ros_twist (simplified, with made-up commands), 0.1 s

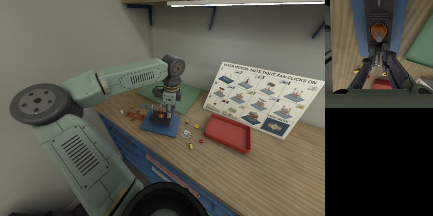R 636 -12 956, 0 0 -100, 97 -24 0, 13. Base. Head 3 42. Camera 240 4 1350, 74 4 -67, 5 -100 0

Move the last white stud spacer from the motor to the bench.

twist: {linear: {x: 0.000, y: 0.000, z: 0.045}, angular: {x: 0.00, y: 0.00, z: 0.00}}
gripper: {position: 0.007}
cmd_vel: {linear: {x: 0.000, y: 0.000}, angular: {z: 0.00}}
head: {pan: 0.00, tilt: 0.00}
